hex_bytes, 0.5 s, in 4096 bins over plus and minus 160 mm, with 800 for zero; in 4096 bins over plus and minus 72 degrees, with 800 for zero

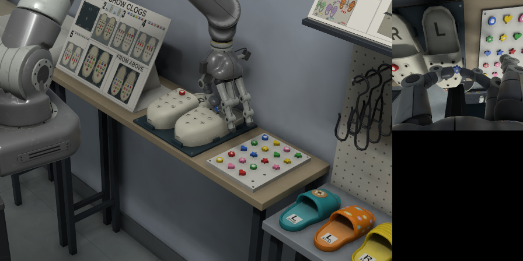R 91 853 1589, 1 100 -1, 57 -1 -82, 10, tips 0 -19 158, 30 101 174, 0 14 160, -30 100 174. Camera 941, 2 50 86, 100 -4 0

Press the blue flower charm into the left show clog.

81E6527CF7F9805731FFF800800800800800800800800800800800800
